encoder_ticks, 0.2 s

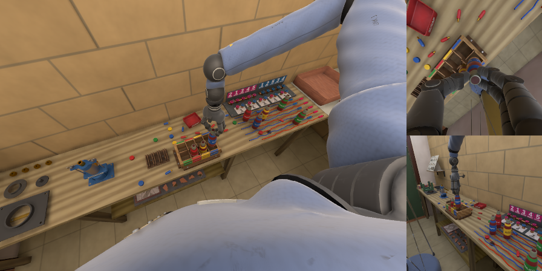R joints 102 40 -120 130 -68 -6 -52, 553 -191 1071, -1 -1 -100, -67 -74 2, 13, tips 0 -20 176, 15 15 177, -15 18 178. Torso joints 923. Base. Head -15 57. Camera 125 -25 1725, 52 -14 -84, -26 -97 0
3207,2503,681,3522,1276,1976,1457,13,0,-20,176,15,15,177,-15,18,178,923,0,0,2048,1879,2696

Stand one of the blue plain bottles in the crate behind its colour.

3201,2502,680,3516,1278,1972,1450,0,0,-3,169,15,3,172,-15,2,172,923,0,0,2048,1879,2696
